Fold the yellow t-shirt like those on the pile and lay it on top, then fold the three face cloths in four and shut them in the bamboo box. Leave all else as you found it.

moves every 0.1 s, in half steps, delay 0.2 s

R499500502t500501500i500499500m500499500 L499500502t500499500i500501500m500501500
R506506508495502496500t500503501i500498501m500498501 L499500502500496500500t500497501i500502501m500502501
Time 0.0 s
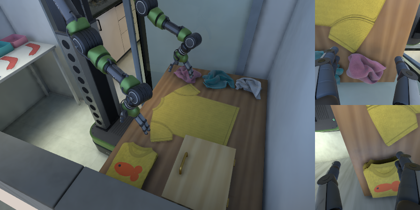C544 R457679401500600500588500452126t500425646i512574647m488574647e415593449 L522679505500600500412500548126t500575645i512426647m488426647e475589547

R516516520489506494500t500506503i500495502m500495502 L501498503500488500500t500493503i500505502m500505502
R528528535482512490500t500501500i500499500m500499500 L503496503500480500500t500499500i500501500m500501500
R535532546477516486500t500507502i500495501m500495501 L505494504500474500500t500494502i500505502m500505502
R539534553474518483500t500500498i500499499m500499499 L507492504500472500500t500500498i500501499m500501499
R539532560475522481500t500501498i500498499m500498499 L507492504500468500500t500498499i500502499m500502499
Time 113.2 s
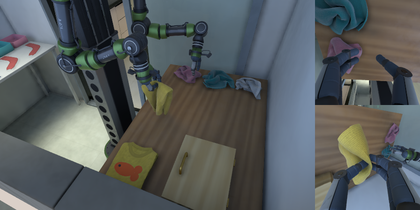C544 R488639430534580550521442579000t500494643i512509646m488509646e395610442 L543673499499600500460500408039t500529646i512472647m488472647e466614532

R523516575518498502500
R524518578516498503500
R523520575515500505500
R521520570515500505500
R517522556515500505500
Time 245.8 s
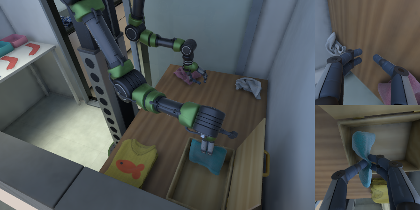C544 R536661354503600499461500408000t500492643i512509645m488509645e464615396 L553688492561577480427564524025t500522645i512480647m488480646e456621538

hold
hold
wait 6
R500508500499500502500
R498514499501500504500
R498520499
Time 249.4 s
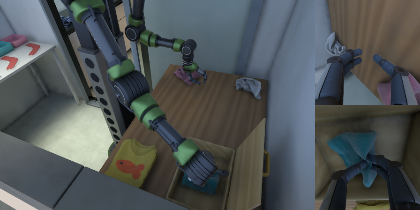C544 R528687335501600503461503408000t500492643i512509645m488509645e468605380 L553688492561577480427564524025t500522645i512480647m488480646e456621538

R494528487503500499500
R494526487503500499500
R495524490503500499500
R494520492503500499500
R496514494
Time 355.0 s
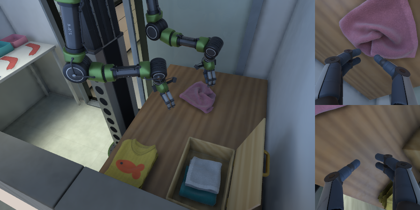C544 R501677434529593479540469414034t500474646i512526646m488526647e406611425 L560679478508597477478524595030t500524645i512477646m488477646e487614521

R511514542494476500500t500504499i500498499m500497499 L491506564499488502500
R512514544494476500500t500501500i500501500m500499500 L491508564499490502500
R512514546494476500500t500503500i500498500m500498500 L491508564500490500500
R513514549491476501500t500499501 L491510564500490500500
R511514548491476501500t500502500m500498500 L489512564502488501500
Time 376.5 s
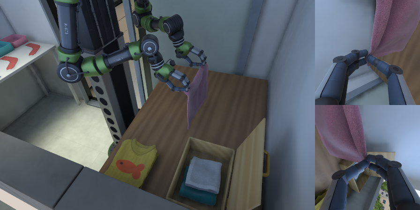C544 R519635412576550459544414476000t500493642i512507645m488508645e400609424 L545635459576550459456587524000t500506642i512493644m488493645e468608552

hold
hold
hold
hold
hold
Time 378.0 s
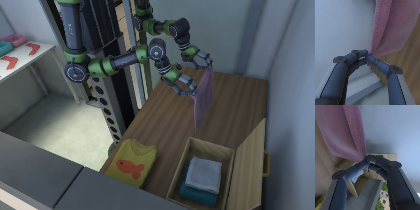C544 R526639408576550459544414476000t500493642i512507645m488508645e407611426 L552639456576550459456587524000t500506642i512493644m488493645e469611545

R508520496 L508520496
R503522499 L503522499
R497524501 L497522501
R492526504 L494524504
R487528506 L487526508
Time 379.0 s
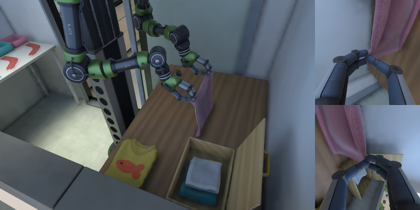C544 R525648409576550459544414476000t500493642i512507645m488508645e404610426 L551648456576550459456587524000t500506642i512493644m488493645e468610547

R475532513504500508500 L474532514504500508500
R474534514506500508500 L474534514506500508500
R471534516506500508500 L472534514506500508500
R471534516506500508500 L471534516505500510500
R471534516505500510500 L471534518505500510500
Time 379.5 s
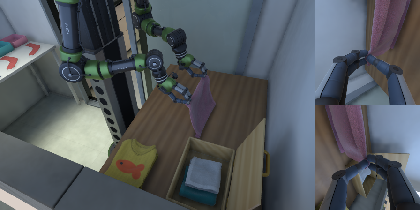C544 R521653411574554460547416474000t500493642i512507645m488508645e402609425 L546653459574554460453584526000t500506642i512493644m488493645e467609549

R470534515505500510500 L471536518505500510500
R469536517505500510500 L469536517506500508500
R469536517505500510500 L469536517504500508500
R469536517506498508500 L470534515503500509500
R471534516506500508500 L471534516505500510500
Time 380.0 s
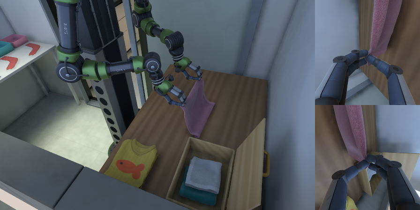C544 R514660414570560462553420471000t500493642i512507645m488508645e399608424 L540660462570560462448580529000t500506642i512493644m488493645e467608553

R472532514506500508500 L474532514505500510500
R474532514505500510500 L474532514506500508500
R475530513505500510500 L477530513506500508500
R479528512505500510500 L479528512505500510500
R482524511504500508500 L482524511505500510500
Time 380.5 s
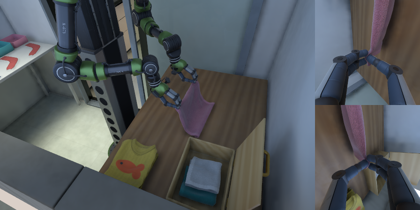C544 R509666417567566464557425468000t500493642i512507645m488508645e397608423 L535666465567565464443576531000t500506642i512493644m488493645e467607555

R485522508504500508500 L484522509503500509500
R487520506 L487520508
R487520506503500505500 L489520507
R490518505 L490518505
R492514504 L492516504502500501500
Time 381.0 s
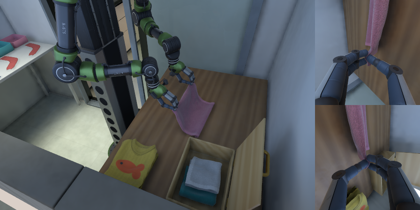C544 R506671419563569466561428467000t500493642i512507645m488508645e397608423 L532670467563569465439572533000t500506642i512493644m488493644e466607555

R495510503
hold
hold
hold
R508506496503500505500 L508506496503500505500
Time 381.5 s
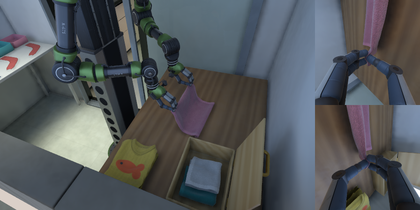C544 R505672419563570466561429466000t500493642i512507645m488508645e396607422 L531672467563570466439572533000t500506642i512493644m488493644e467607555

R515510492506500508500 L515510492505500510500
R523514489506500513500 L521514488506500513500
R525516487508500515500 L525516487508500515500
R528518486509500516500 L525518487509500516500
R525520487509500516500 L525518487509500516500
R523520487509500516500 L525520487509500516500
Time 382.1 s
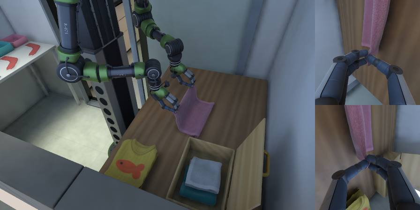C544 R508674418558575469566434464000t500493642i512507645m488508645e403610425 L534674466558575468434566536000t500506642i512493644m488493644e468609548

R525520487509500518500 L525520487509500516500
R526520486509500518500 L525522487509500518500
R526522486509500518500 L528522486509500518500
R526524486509500518500 L526524486509500518500
R525524487509500518500 L526524486509500518500
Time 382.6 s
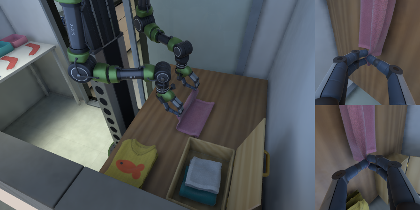C544 R513678415550583473573444460000t500493642i512507645m488508645e414612427 L539678464550582473428557540000t500506642i512493644m488493644e472612538

R525526487511500518500 L525526487511500518500
R528528486511500518500 L528528486511500518500
R528530486511500518500 L528530486510500520500
R528532486510500520500 L528532486510500520500
R527532488510500520500 L527532488510500520500
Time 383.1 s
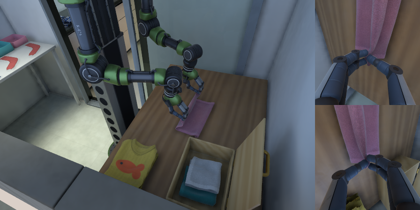C544 R518683413539590479579456457000t500493642i512507645m488508644e426614427 L544683461539589479422545543000t500506642i512493644m488493644e480614528

R525532487510500520500 L525532487511500518500
R523530487510500520500i500486493 L523530487513500519500
R523528489511500518500 L521528488513500519500i500514494
R521526488509500516500 L521526488511500518500
R518526489508500513500 L520524490508500515500
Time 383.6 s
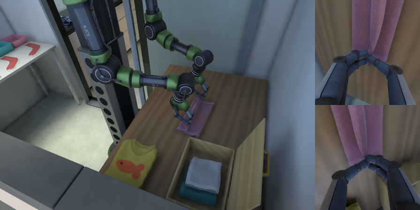C544 R522689410527595485584469455000t500493642i512506644m488508644e440614425 L548689458527595485417531546000t500506642i512493644m488493644e490614518

R518524491508500513500t500517491 L518524491506500513500
R515522492506498513500 L515522492507500511500
R515522492506500513500 L515522492507500511500
R513520492506500513500 L513520492507500511500
R513520492507500511500 L513520492506500513500
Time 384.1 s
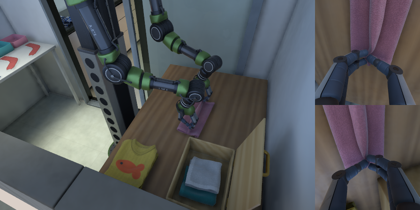C544 R526693409518598491586480453000t500493642i512506644m488508644e451612422 L552693457518598490414520547000t500506642i512493644m488493644e498612510

R511518493507500511500 L511518493505500510500
R508514496 L508514496504498508500
hold
hold
hold
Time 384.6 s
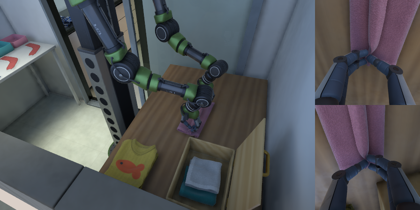C544 R528697407511599495587488453000t500493642i512506644m488508644e459610420 L554697455511599494413513548000t500506642i512493644m488493644e504610505

hold
hold
R501502498t500516492i500487494m500486494 L503500499i500513494m500514494
R503500499t500509496i500493497m500493497 L503500497t500492496i500506497m500507497
R505500497t500496501i500505501m500504501 L505500497t500505502i500495501m500495501
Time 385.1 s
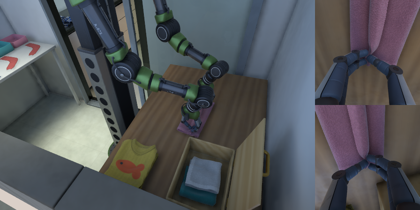C544 R528697407511599495587488453000t500493642i512506644m488508644e459610420 L554697455511599494413512547000t500506642i512493644m488493644e504610505

R505500497t500490503i500509502m500508502 L505500497t500510503i500491502m500491502
R505500497t500484503i500515502m500514502 L505500497t500517504i500485502m500485502
R505500497t500490503i500509502m500509502 L505500497t500510503i500492502m500492502
R505500497t500490501i500510501m500510501 L505500497t500510501i500490501m500490501
R505500497t500495500i500506500m500505500 L505500497i500495500m500495500
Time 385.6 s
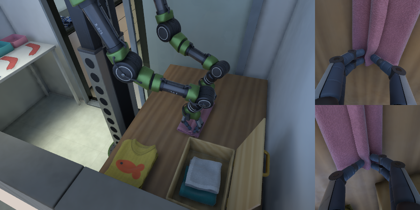C544 R530697407511599495587488453021t500480645i512518647m488519647e460609420 L556697455511599494413512547022t500520646i512481647m488481647e505610504

R506496496499500497500 L506496496498500499500
R508492496 L508492496497500497500
R508486496497500495500 L508486496497500495500m500499500
R508484496497500495500 L508484496497500495500
R505482497496500494500 L505482497497500495500
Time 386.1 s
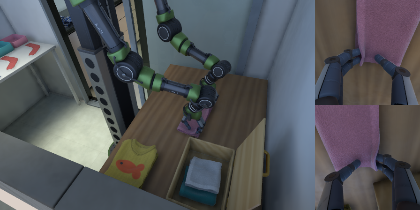C544 R531696406512599494587487453032t500475645i512524647m488524647e461609419 L557696454512599493413514547032t500525646i512476647m488477647e506609504

R503480499496500494500 L503480497496500494500
R500480500494500492500 L500478500496500492500
R498478499495500490500 L498478499495500490500
R497476501495500490500 L497478501496500488500
R497476501493500489500 L496476501494502487500
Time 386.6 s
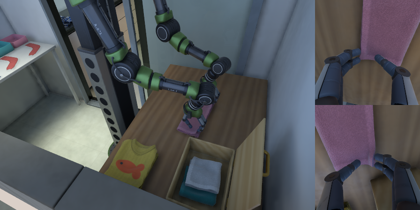C544 R532692405516598491586482453032t500475645i512524647m488524647e457610420 L558691453516598491413518547032t500525646i512476647m488476647e503610506

R497474501493500489500 L497474501494502487500
R497474501494500487500 L497474503493500489500
R497472503494500487500 L497472503493500489500
R497472503494500487500 L495472503493500489500
R495470503494500487500 L495470503494500487500
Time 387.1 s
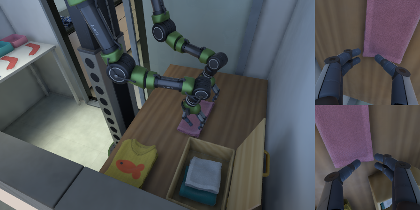C544 R532686405524596488585473454032t500475645i512524647m488524647e451612422 L558686453523596487415527546032t500525646i512476647m488476647e498612510

R495472503493500489500 L495472503495500490500
R496478501496500492500 L497478503496500492500
R497488501 L497488503497500495500
L497496501
hold
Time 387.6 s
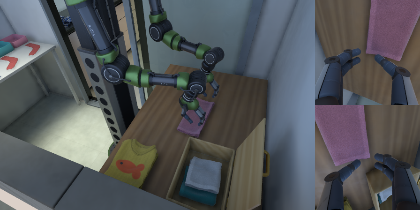C544 R532681406530594484583466455032t500475645i512524647m488524647e446613423 L558681454529594484417533545032t500525646i512476647m488476647e494613514

hold
hold
R500502506502512501500t500499500m500501500 L501500511i500499500m500499500
R502502513506524502500t500498500i500501500m500502500 L501496522499500497500t500502500i500498500m500498500
R504502520508534503500 L504494533497500497500
R503502522509538503500t500498500i500502500m500502500 L504492539497500495500t500503500i500497500m500497500
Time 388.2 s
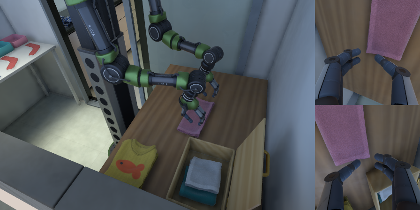C544 R532681406529594484581467451033t500474645i512524647m488524647e446613423 L558681454530594484418534545033t500526646i512476647m488476647e493613515

R502504524510540501500 L504490544497500495500
R504504525510542501500t500498500i500502500m500502500 L503488547498500493500t500502500i500497500m500497500
R504506525510542501500t500499500 L504488552496500492500
R504504527511542504500t500498500i500502500m500502500 L505488554496500492500t500503500i500497500m500497500
R504506527511542504500t500499500 L506488557496500492500
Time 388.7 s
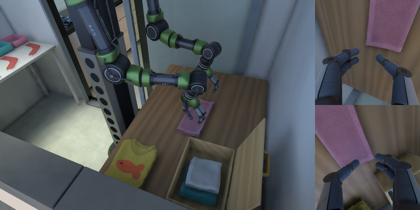C544 R533682410523596483565472430038t500472645i512527647m488527647e447613423 L559679463533592482419538544040t500529646i512472647m488472647e488614520

R504506527511540504500t500498500i500502500m500502500 L505486559496500492500t500503500i500497500m500497500
R504508527510540501500t500499500 L505486561496500492500
R504508527510540501500t500498500i500502500m500502500 L505486561496500492500t500503500i500497500m500497500
R503508528510542501500t500499500 L507486561496500492500
R503508528510542501500t500498500i500502500m500502500 L507486561497498491500t500503500i500497500m500497500
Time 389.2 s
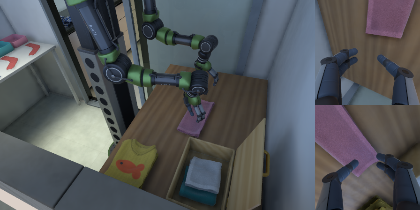C544 R533683415516597484544478413042t500470645i512529647m488529647e448613423 L560676474538590479421543543047t500533646i512468647m488468647e481614525

R502508530511544504500 L507486559497498491500
R504510533511546504500t500498500i500502500m500502500 L505486559496500492500t500503500i500497500m500497500
R503512535511546504500 L505486554496500492500
R504514537511548504500t500498500i500502500m500502500 L505488553496500492500t500503500i500497500m500497500
R504516539511548504500t500498500 L504488550
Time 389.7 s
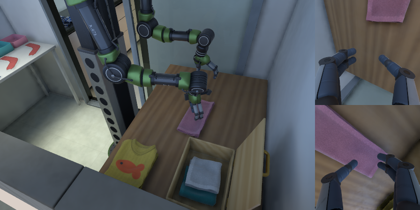C544 R534684421510599487517486403047t500468645i512531647m488531647e448613424 L562673485542588477423548542054t500536646i512465647m488465647e474614528

R505516542511548504500t500497500i500503500m500503500 L503490547497500495500t500502500i500498500m500498500
R504518539509548503500t500498500m500502500 L503490541497500495500i500498500
R504518539509548503500t500498500i500503500m500503500 L502492537497500495500m500499500
R503520535509548503500m500502500 L502496526
R502522532511548504500t500498500i500502500m500502500
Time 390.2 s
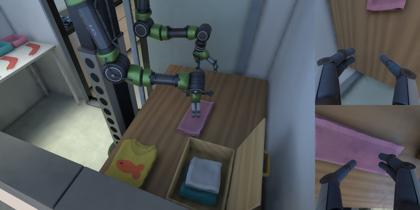C544 R535687429503600492486492401052t500465645i512534647m488534647e447613425 L563670494545585475425552541059t500539646i512462647m488463647e469613528

R502522526511548504500t500498500
R502522520511546504500
R502522513508534503500m500501500
R499524508 L498500499
R500524506
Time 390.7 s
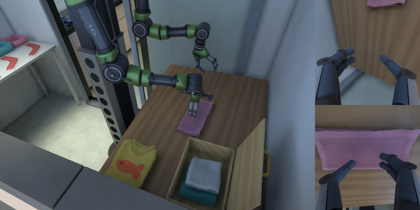C544 R536691434499600498457498410056t500463645i512536647m488536647e446613425 L563670495546585474425553541059t500539646i512462647m488463647e468613528

R499524504
R499524504
R499526502
R499526502
R499526502
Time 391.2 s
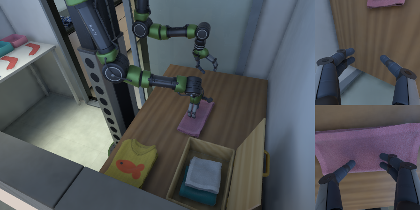C544 R536695435499600499453498412056t500463645i512536647m488536647e446613425 L563670495546585474425553541059t500539646i512462647m488463647e468613528

R499520502
hold
hold
hold
hold
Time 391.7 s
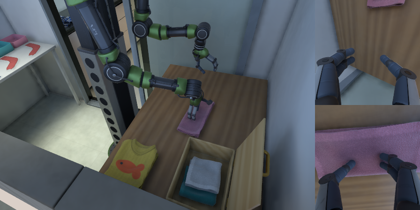C544 R536699435499600499454498411056t500463645i512536647m488536647e448613425 L563670495546585474425553541059t500539646i512462647m488463647e468613528

Rt500502500i500498500m500498500
Rt500507499i500494499m500495499
Rt500511498i500491498m500491498
Rt500511498i500491499m500491499
Rt500511498i500491499m500491499
Rt500506500m500494500
Rm500496500
Ri500497500
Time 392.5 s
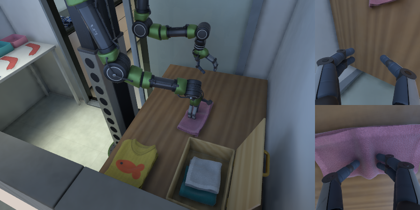C544 R536699435499600499454498411033t500476643i512526645m488526645e448613425 L563670495546585474425553541059t500539646i512462647m488463647e468613528

Rt500500501i500499501
Rt500498501i500501501m500501501
Rt500499501i500501501
Rt500503500i500497500m500497500
Rt500508498i500494499m500494499
Rt500512496i500490497m500490497
Rt500516494i500486496m500487496
Rt500512496
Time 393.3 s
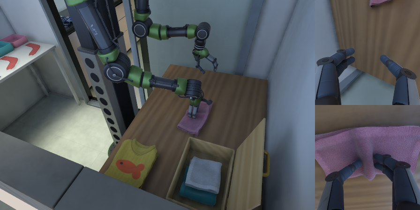C544 R536699435499600499454498411022t500481644i512521646m488521645e448613425 L563670495546585474425553541059t500539646i512462647m488463647e468613528

Rt500511496i500490497m500490498
Rt500509497i500492498m500492499
Rt500513495i500489497m500489497
hold
Rt500516493i500487496m500487496
Rt500517492i500487495m500487495
Ri500486495m500486495
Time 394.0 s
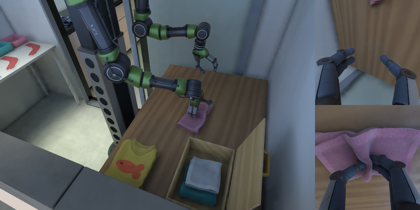C544 R536699435499600499454498411005t500490642i512512644m488512644e448613425 L563670495546585474425553541059t500539646i512462647m488463647e468613528

Rt500518491i500486494
hold
Ri500486494m500486494
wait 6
R498496499
R498490499
R498482499
R500478500
R500476500
R500474500
R498472499
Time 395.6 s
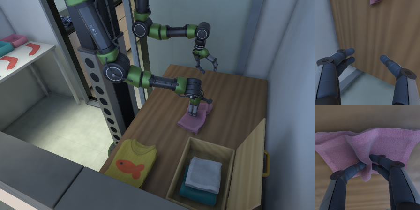C544 R536696435499600499454498411005t500490642i512512644m488512644e446613425 L563670495546585474425553541059t500539646i512462647m488463647e468613528

R498470499
R498466499
R500464500
R500462500
R500460500
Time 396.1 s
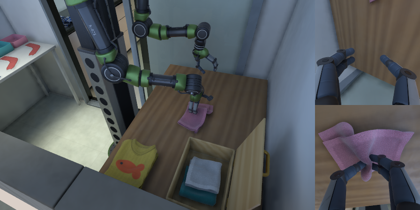C544 R536690435499600499454498411005t500490642i512512644m488512644e445613425 L563670495546585474425553541059t500539646i512462647m488463647e468613528

R500458500
R498458499497500501500
R498456499
R498456499
R498456499
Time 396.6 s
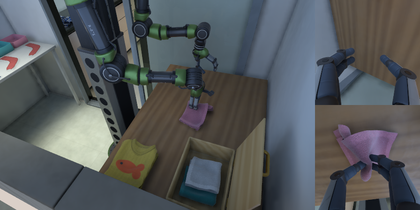C544 R536682435499600498454498411005t500490642i512512644m488512644e443613426 L563670495546585474425553541059t500539646i512462647m488463647e468613528

R498456499
R501456498
R501458498
R501460498
R499462497
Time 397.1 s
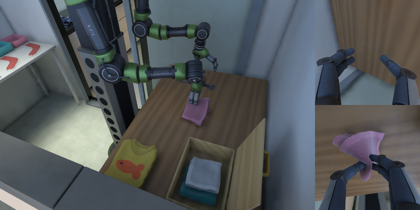C544 R536673434498600498454497411005t500490642i512512644m488512644e442613426 L563670495546585474425553541059t500539646i512462647m488463647e468613528

R499462497497498501500
R499464496495498503500
R500466494493498502500
R500468494493498502500
R498468493
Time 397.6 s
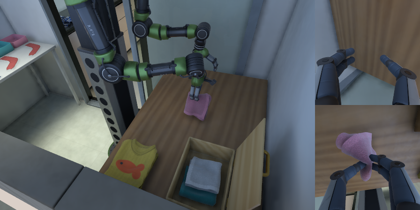C544 R536666434498600496454496411005t500490642i512512644m488512644e443613426 L563670495546585474425553541059t500539646i512462647m488463647e468613528

R499468491493498502500
R499470489
R499472489493498502500
R501480492
R499488496
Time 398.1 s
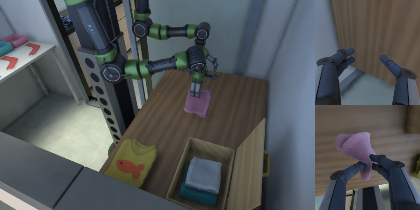C544 R536659432497600492455492411005t500490642i512512644m488512644e444613426 L563670495546585474425553541059t500539646i512462647m488463647e468613528

hold
hold
hold
hold
hold
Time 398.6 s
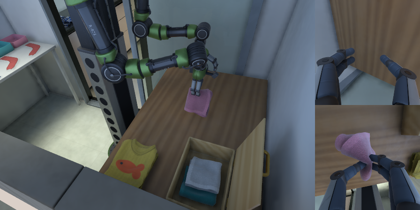C544 R536657431496599491456490411005t500490642i512512644m488512644e445613426 L563670495546585474425553541059t500539646i512462647m488463647e468613528

hold
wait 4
R499496496499500496500
R499490491499500491500
R500486487497498484500
R499482485496498482500
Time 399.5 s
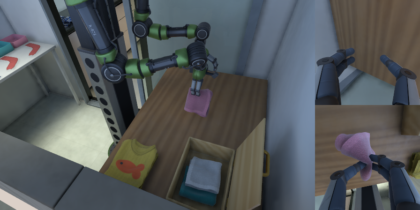C544 R536657431497599490456490411005t500490642i512512644m488512644e444613426 L563670495546585474425553541059t500539646i512462647m488463647e468613528

R499480483494498479500
R500476481495498477500
R501474479496498475500
R499472478496498475500
R499472478494498473500
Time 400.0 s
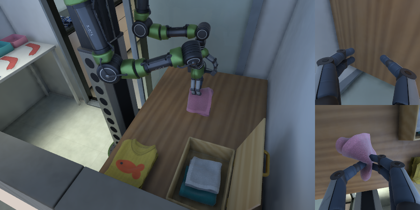C544 R537653428510599488456493411005t500490642i512512644m488512644e438614426 L563670495546585474425553541059t500539646i512462647m488463647e468613528

R499472478494498473500
R499474478494498473500
R501474479494498475500
R500476481495498477500
R500476481495498477500
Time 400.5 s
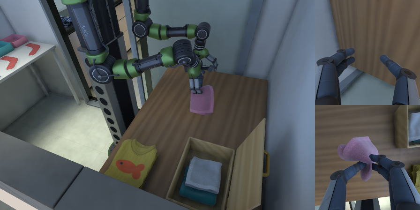C544 R537647423527595485456498410005t500490642i512512644m488511644e430614427 L563670495546585474425553541059t500539646i512462647m488463647e468613528

R499480483496498480500
R499484485496500482500
R499488489
R499494496498500493500
R499498497
